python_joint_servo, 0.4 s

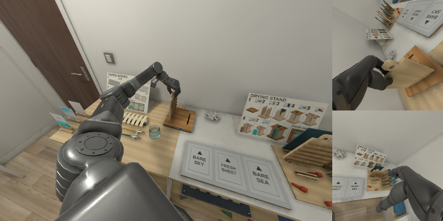R joints 125 39 -70 80 -95 108 -140, 461 -225 630, 0 0 -100, 100 0 0, 96, tips 15 -12 123, 21 106 124, 4 106 125, -13 107 122, -28 104 102. L joints 61 61 -45 58 103 -71 -83, 555 495 229, 30 10 -95, -45 89 -5, 4, tips 15 -35 124, 24 -54 126, 6 -55 125, -10 -43 57, -21 -40 53. Torso joints 391. Base. Head 46 42. Camera 51 62 670, 52 53 -67, 72 -70 0
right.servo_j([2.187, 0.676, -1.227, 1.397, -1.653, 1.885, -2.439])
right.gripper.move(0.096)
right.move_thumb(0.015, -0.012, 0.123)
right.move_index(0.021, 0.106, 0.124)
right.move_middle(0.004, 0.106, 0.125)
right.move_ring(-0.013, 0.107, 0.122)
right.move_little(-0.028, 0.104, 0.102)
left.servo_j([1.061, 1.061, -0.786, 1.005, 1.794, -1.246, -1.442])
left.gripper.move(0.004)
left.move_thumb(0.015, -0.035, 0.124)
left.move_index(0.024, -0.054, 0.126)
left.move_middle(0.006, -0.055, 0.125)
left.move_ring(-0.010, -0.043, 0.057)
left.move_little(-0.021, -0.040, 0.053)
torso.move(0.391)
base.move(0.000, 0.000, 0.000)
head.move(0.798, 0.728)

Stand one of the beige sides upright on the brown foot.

left.servo_j([1.009, 1.089, -0.774, 1.059, 1.810, -1.199, -1.442])
left.gripper.move(0.000)
left.move_thumb(0.016, -0.051, 0.119)
left.move_index(0.022, -0.047, 0.122)
left.move_middle(0.005, -0.048, 0.122)
left.move_ring(-0.010, -0.043, 0.056)
left.move_little(-0.020, -0.040, 0.053)
head.move(0.795, 0.728)
